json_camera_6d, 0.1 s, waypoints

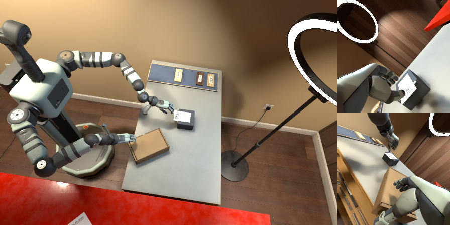R -257 156 1267, -3 25 97, 99 -13 7, 81, tips 12 -10 103, 18 88 104, 3 89 105, -11 89 102. L 1 -1 1355, 40 52 76, -91 10 41, 26, tips 13 -20 105, 17 -58 106, 4 -58 105, -10 -59 102. Base. Camera 2179, 7 -50 -86
{"right": {"position": [-0.257, 0.156, 1.267], "rotation": [-0.143, -0.958, 0.248, 0.989, -0.130, 0.066], "gripper": 0.081, "thumb": [0.012, -0.010, 0.103], "index": [0.018, 0.088, 0.104], "middle": [0.003, 0.089, 0.105], "ring": [-0.011, 0.089, 0.102]}, "left": {"position": [0.001, -0.001, 1.355], "rotation": [-0.134, 0.850, -0.509, -0.906, 0.104, 0.411], "gripper": 0.026, "thumb": [0.013, -0.020, 0.105], "index": [0.017, -0.058, 0.106], "middle": [0.004, -0.058, 0.105], "ring": [-0.010, -0.059, 0.102]}, "base": [0.000, 0.000, 0.000]}

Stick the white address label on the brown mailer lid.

{"right": {"position": [-0.254, 0.161, 1.267], "rotation": [-0.141, -0.960, 0.244, 0.989, -0.127, 0.069], "gripper": 0.081, "thumb": [0.012, -0.010, 0.104], "index": [0.019, 0.088, 0.104], "middle": [0.004, 0.089, 0.105], "ring": [-0.010, 0.089, 0.102]}, "left": {"position": [0.003, 0.003, 1.356], "rotation": [-0.143, 0.853, -0.502, -0.908, 0.089, 0.410], "gripper": 0.025, "thumb": [0.013, -0.020, 0.105], "index": [0.017, -0.058, 0.106], "middle": [0.004, -0.058, 0.105], "ring": [-0.010, -0.059, 0.102]}, "base": [-0.015, -0.001, 0.037]}
